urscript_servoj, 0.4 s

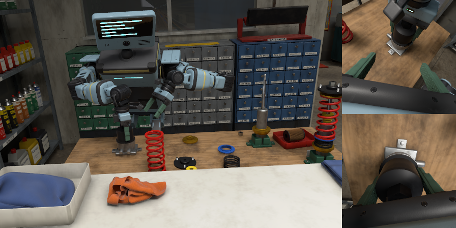R joints 122 -4 -83 62 84 -95 128, 573 64 88, -1 0 -100, 90 45 0, 76. L joints 103 67 -58 132 -98 60 13, 489 182 170, 44 -55 -71, -78 -62 0, 97. Torso joints 270. Base. Camera 1809 442 683, -92 -12 -37, -10 99 -5
servoj([2.1355, -0.0628, -1.4405, 1.0762, 1.4663, -1.6616, 2.2405]) # right
rq_move(79) # right
servoj([1.8029, 1.1679, -1.0152, 2.3040, -1.7111, 1.0448, 0.2226]) # left
rq_move(30) # left
set_torso([0.270])
set_base([0.000, 0.000, 0.0000])

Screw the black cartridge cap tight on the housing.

servoj([2.1401, -0.0614, -1.4347, 1.0754, 1.4675, -1.6686, 2.2818]) # right
rq_move(38) # right
set_base([0.000, 0.000, -0.0001])
